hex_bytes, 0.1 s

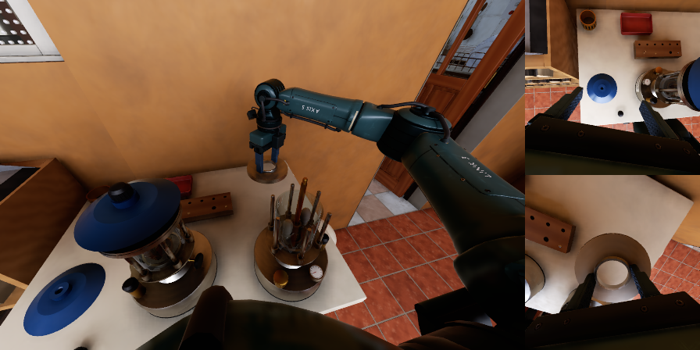R 16 332 453, -1 100 0, 65 1 76, 63. L -436 198 109, 1 91 42, 100 0 -2, 101. Base. Camera 488, 0 64 77, 100 0 0

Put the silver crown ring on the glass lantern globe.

7A17AB70280B7FB7B580080080080080080080015F800800800
